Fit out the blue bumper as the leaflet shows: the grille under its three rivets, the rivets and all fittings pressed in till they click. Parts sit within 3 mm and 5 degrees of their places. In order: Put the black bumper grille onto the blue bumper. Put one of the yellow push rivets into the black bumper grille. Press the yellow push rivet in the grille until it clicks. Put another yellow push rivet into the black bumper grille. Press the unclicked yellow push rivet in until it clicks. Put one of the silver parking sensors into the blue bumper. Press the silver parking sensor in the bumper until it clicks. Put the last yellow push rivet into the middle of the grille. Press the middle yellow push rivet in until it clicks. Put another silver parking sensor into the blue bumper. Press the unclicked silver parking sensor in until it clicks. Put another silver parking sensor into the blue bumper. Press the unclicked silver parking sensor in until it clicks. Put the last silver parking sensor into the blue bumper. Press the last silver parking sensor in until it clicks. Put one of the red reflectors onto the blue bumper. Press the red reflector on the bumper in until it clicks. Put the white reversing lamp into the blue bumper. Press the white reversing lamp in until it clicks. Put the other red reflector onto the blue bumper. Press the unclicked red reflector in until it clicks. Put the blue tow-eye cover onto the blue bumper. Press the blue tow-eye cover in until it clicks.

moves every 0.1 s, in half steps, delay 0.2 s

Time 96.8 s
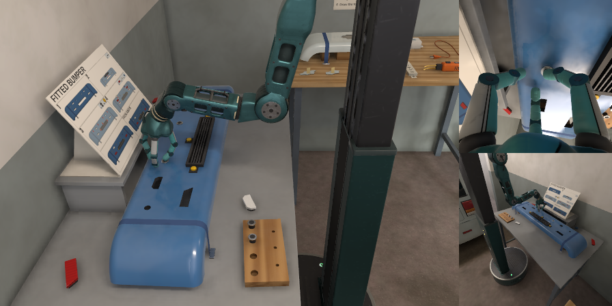C534 R434676510487599494584508447037t500472652i522513652m476514652e522626498

R540452443504502526500i502501500
R559462421503502532500i495497497
R563474416500504530500i494496496
R559486421496504524500
R559496425492502518500i498499499
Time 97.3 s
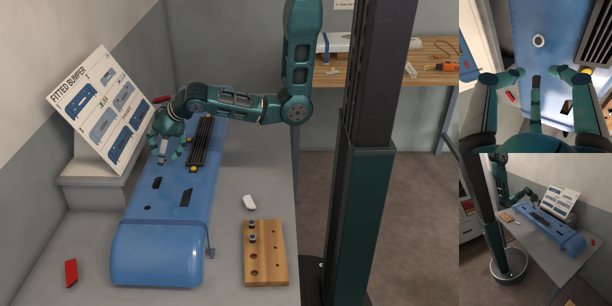C534 R443666496467594497580526446043t500471652i528516654m475514652e538627496

R563502425488500512500
R577506423483500504500
R592510424482498496500
R602516431488494488500
R605520439494490480500
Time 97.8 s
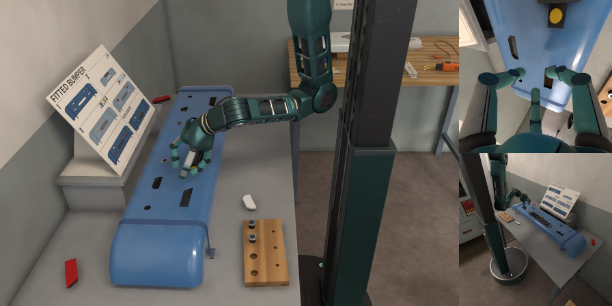C534 R462665475456589489576530442041t500471652i525515653m475514652e555625506

R605520450503484469500
R607522459513478460500
R599524469517476462500
R587528477520476465500
R568530484519482471500
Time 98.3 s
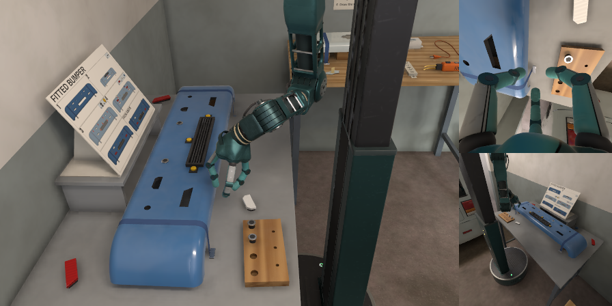C534 R492670462479597487587512453041t500471652i525515653m475514652e551623519

R546528490517488477500
R524526495511492485500
R510520498505496493500
R504510500502498496500
hold
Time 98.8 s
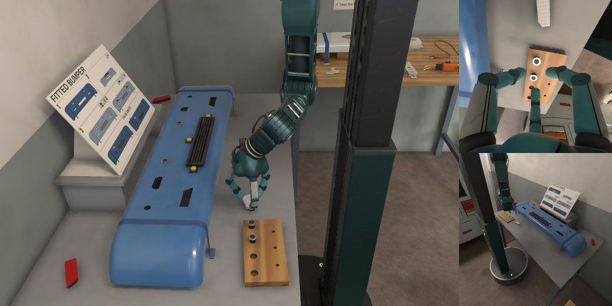C534 R505677460499600500594501465041t500471652i525515653m475514652e545625516

R500500500
hold
R500502500
R500510500e500510500
R500526500e500526500
R500540500e500538500
